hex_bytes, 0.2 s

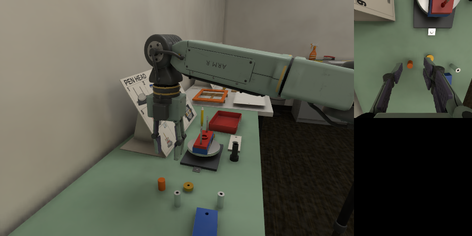R -28 272 449, -1 100 0, 94 1 -34, 47. Camera 1186, -1 38 92, 100 2 0

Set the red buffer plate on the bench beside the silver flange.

98388366B800800800887
